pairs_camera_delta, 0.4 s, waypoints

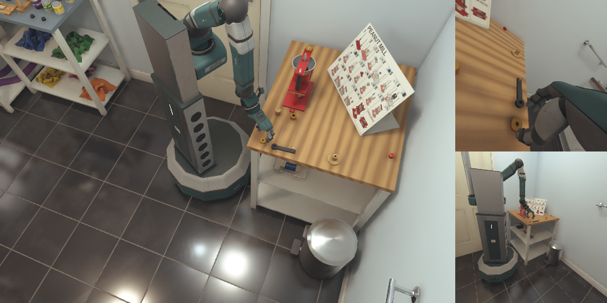R 161 -80 1549, 6 50 86, 60 67 -43, 46, tips 15 17 124, 24 77 125, 6 77 125. Base. Camera 2125, -6 -51 -86

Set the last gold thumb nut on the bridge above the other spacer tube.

position x=+0 y=+26 z=+41 rotation rx=-0.3 ry=+0.2 rz=+0.4 grip=-1 thumb thumb_x=+0 thumb_y=+0 thumb_z=+0 index index_x=+0 index_y=+0 index_z=+0 | base forward=+0 left=+0 turn_left=+0.0
